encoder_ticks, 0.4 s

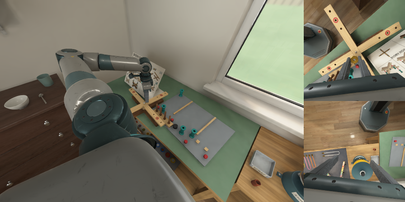R joints 112 48 -96 97 -74 98 -131, 603 -302 391, 0 0 -100, 0 100 0, 128. L joints 98 104 -111 120 82 -79 0, 326 596 130, 0 -1 -100, 29 96 0, 30. Torso joints 722. Base. Head 62 45. Camera 91 73 689, 33 62 -71, 88 -47 0
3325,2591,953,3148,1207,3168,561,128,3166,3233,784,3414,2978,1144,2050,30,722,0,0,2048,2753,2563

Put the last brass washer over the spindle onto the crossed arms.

3325,2591,953,3148,1206,3168,561,128,3145,3253,763,3395,2960,1183,2017,19,722,0,0,2048,2753,2563
